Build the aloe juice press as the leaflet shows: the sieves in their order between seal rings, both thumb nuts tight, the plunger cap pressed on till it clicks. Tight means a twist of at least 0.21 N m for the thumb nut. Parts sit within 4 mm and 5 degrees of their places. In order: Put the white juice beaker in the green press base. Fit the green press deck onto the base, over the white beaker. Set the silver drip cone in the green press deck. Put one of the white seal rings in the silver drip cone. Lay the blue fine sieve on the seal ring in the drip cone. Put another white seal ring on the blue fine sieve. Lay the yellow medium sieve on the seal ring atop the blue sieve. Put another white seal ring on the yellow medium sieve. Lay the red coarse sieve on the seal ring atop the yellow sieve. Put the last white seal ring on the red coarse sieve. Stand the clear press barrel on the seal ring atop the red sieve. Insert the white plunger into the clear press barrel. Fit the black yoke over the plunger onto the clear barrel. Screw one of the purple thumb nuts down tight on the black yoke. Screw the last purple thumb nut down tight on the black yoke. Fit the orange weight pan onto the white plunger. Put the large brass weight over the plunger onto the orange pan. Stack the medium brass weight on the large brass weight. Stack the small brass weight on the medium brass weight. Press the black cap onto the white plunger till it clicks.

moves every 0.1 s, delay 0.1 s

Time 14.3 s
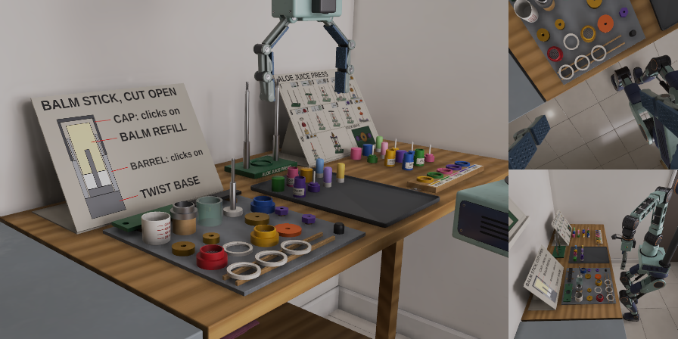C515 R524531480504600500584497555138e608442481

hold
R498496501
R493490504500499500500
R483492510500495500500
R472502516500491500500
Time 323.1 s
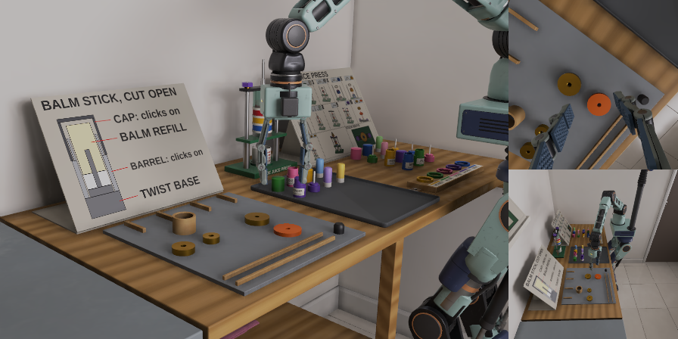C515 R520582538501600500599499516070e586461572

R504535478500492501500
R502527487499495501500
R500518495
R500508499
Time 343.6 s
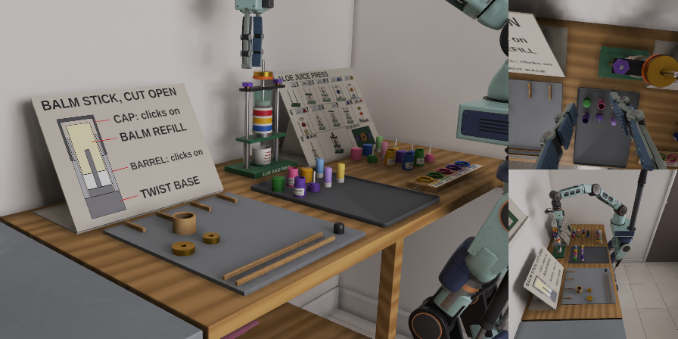C515 R502530627500600500538499592056e589459616

R491533463
R491536464
R490537465
R491538467
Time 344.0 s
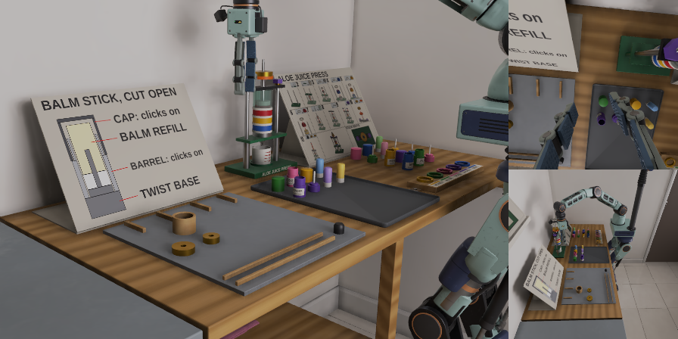C515 R498545610500600500538500592056e585462610

R492537468
R492538469e488520489
R492540471
R493543473
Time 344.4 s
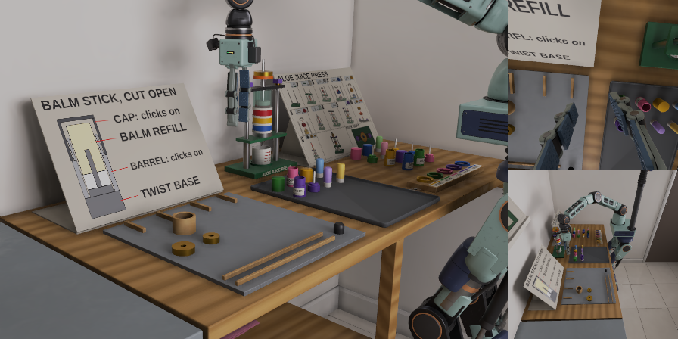C515 R494562596500600500538500593056e579471604

R493543476
R495541482
R497536487
R498525493
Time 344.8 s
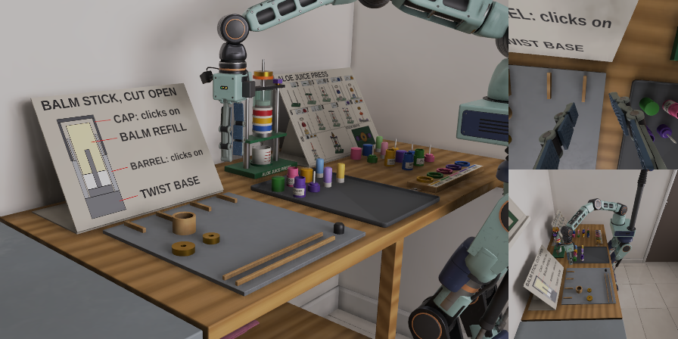C515 R492580585501600500538500593056e574482598

R499516497
R499507500
R500502500500501500500
hold
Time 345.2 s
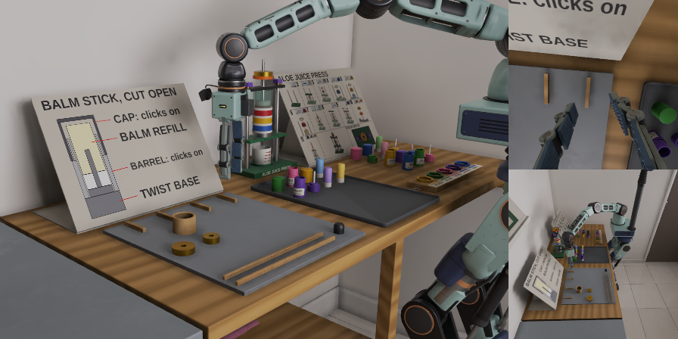C515 R491588583500600500538500593056e572487597

hold
hold
B495504500
B486511500
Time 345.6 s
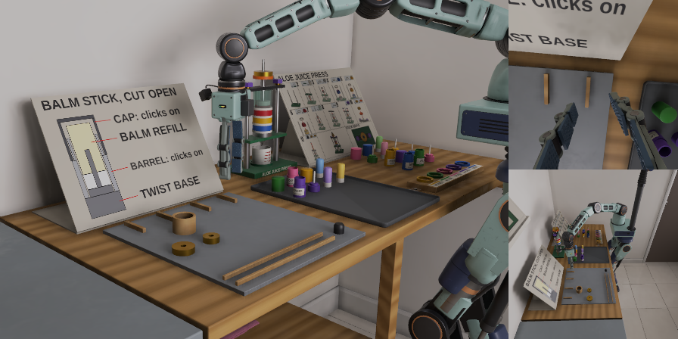C515 R491588583500600500539500592056e572487597

R500500499 B476518500
B467524500
B462528499
B458531499
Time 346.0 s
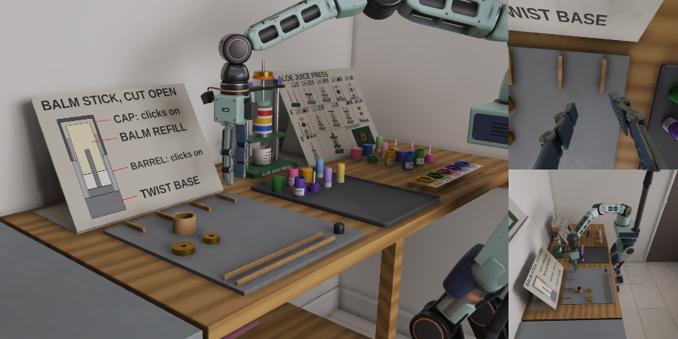C515 R494588569500600500539500592056e575487585

B457532500
B459532500
B462529500
B468524500
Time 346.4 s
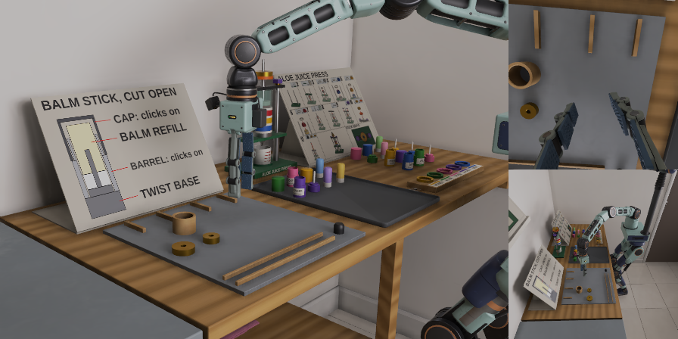C515 R498588546500600500539500592056e579487562

B475518500
B484512499
hold
B500503500
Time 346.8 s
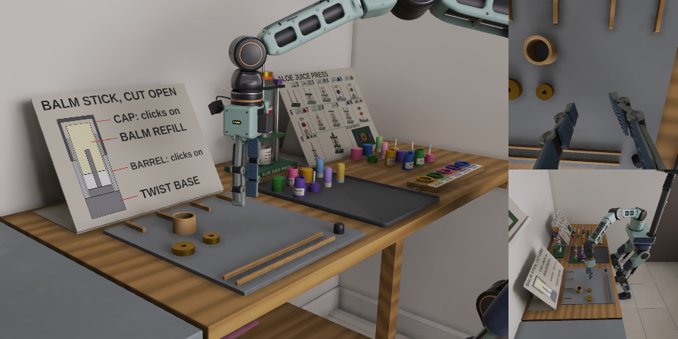C515 R500588535500600500539500592056e582487548

B501508501
B500515500
B500520500
B500525500
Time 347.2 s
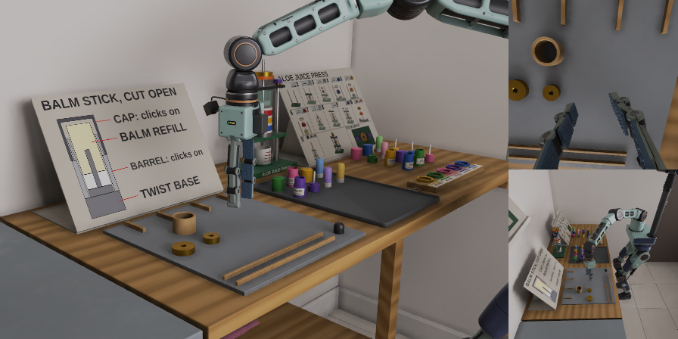C515 R497588532500600500539500592056e579487546

B499529500
B499532499
B500533499
B500535500
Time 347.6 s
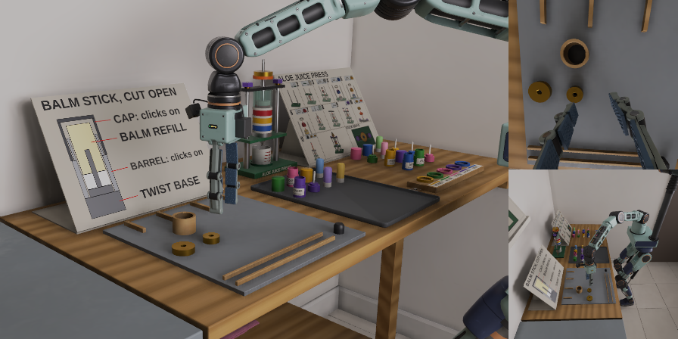C515 R489588522500600500539500592056e571487537

B500535500
B500534500
B500532500
B500529500
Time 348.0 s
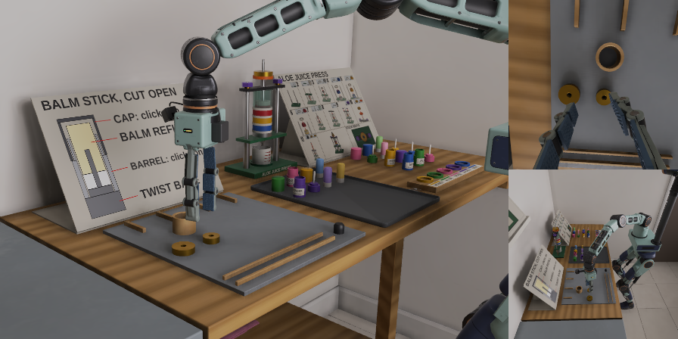C515 R478588511500600500539500592056e561487526

B500524500
B500519500
B500514500
B500508500
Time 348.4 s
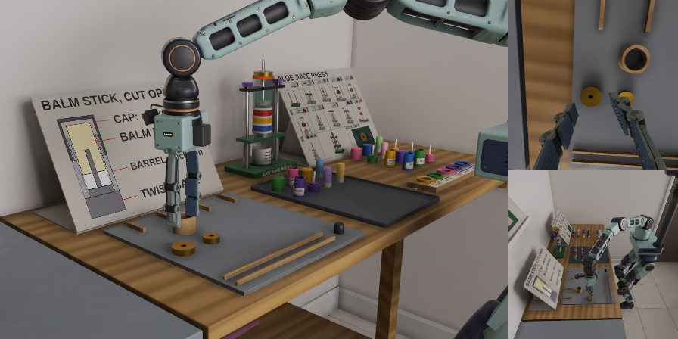C515 R471588504500600500539500592056e553487517

hold
hold
hold
hold
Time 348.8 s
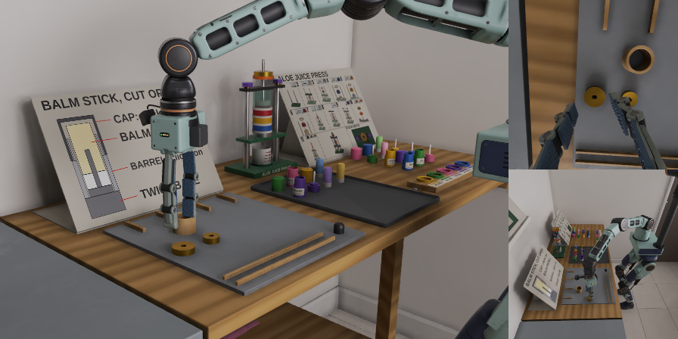C515 R471588503500600500539500592056e552487516

R502510500
R504520500
R503527500
R501528500
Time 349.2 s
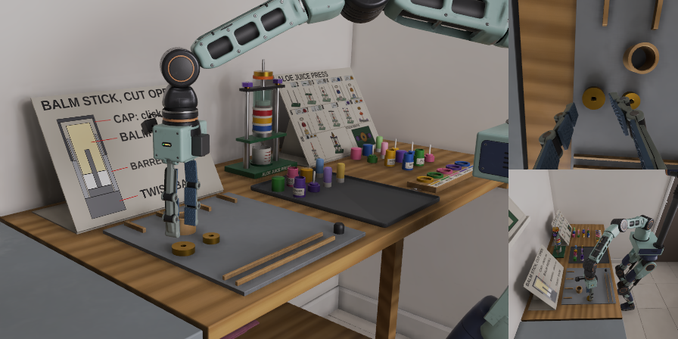C515 R472594503500600500539500592056e551489516

R500522499
R500514499
R500506500
R500502500
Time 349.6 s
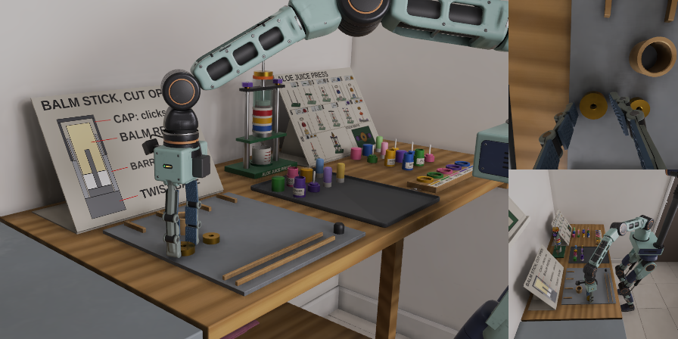C515 R472603503500600500539500592056e550495516

hold
R499500500500500500479
hold
hold
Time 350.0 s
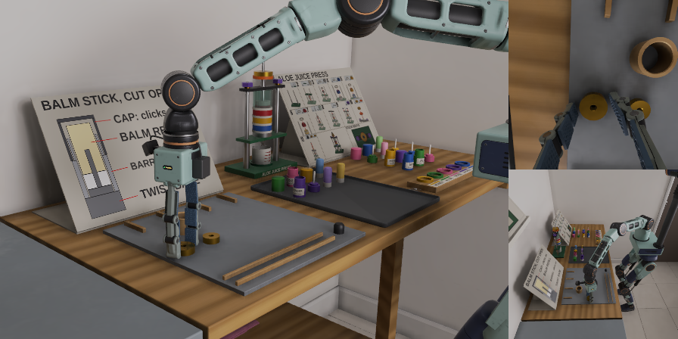C515 R472603503500600500539500592053e550495516

hold
hold
hold
R501498500
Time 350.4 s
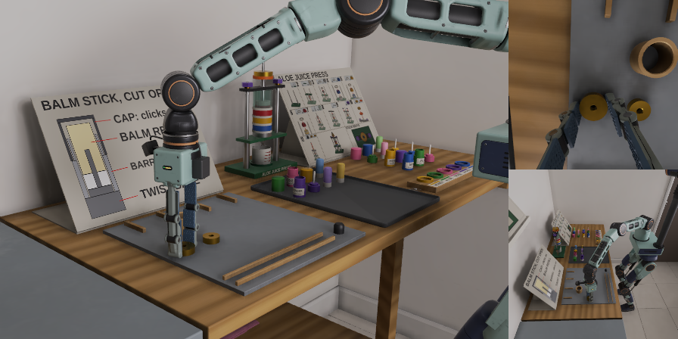C515 R472603503500600500539500592043e550495516

R501492500
R500484500
R499478500
R500478500
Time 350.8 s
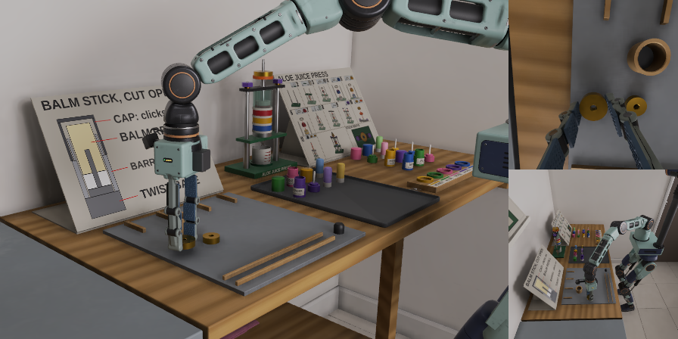C515 R472598503500600500539500592043e551492516

R501482500
R500488500
R500494500
hold
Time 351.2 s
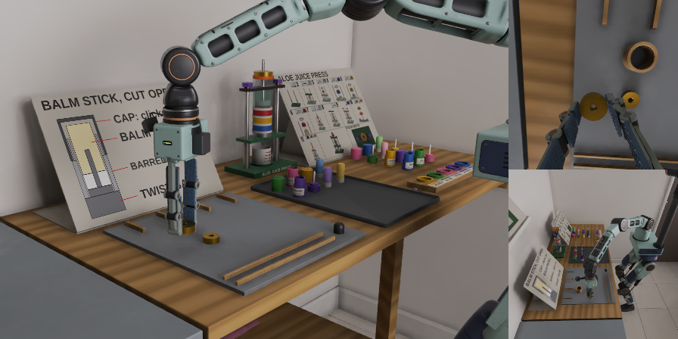C515 R472592503500600500539500592043e552488516

hold
hold
R501488503
R502475508
R504463517
